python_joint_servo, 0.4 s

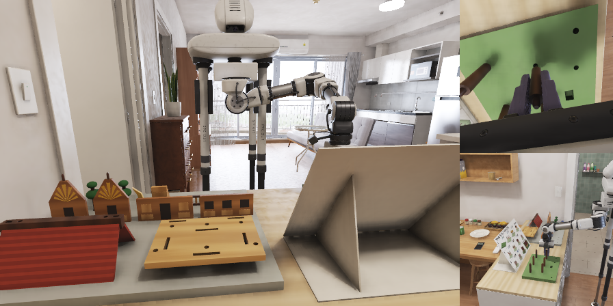R joints -88 104 105 107 -99 -72 74, 627 293 80, 0 0 -100, -100 0 0, 15. Torso joints 682. Base. Camera 1323 -125 344, -97 8 -23, 9 100 -1
arm.servo_j([-1.536, 1.810, 1.831, 1.863, -1.732, -1.259, 1.298])
arm.gripper.move(0.015)
torso.move(0.682)
base.move(0.000, 0.000, 0.000)

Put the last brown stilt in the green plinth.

arm.servo_j([-1.526, 1.808, 1.835, 1.857, -1.733, -1.265, 1.287])
arm.gripper.move(0.000)
